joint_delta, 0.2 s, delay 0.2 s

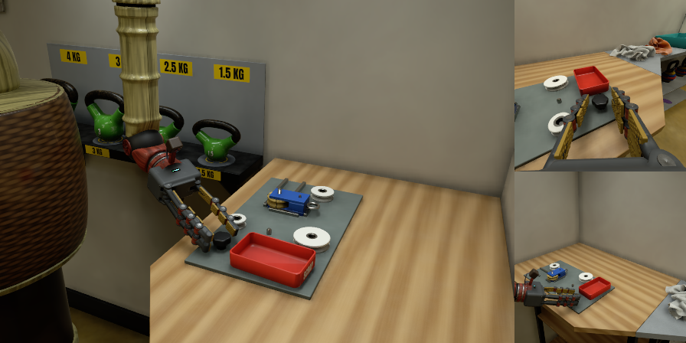R joints 40 18 91 73 -117 71 2, 204 -445 888, -21 -92 -34, -97 23 0, 48. Torso joints 364. Base. Camera -324 -907 1303, 75 53 -39, 59 -81 2

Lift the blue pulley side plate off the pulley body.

R494481498518507498497501 B500500500
